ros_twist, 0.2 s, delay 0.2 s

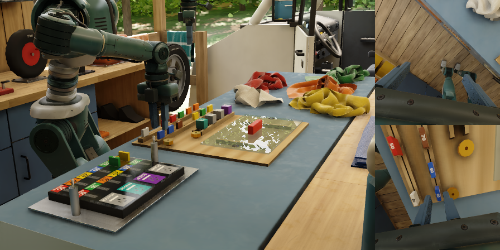R 335 -326 62, 1 1 -100, 89 -45 0, 25. L 411 325 234, 0 0 -100, 0 -100 0, 110. Base. Camera 468 -1590 435, -4 96 -29, 100 3 -3

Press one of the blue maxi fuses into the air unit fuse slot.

right_twist: {linear: {x: 0.001, y: 0.000, z: -0.049}, angular: {x: 0.00, y: 0.00, z: 0.00}}
right_gripper: {position: 0.025}
left_twist: {linear: {x: 0.000, y: 0.000, z: 0.000}, angular: {x: 0.00, y: 0.00, z: 0.00}}
left_gripper: {position: 0.110}
cmd_vel: {linear: {x: 0.000, y: 0.000}, angular: {z: 0.00}}
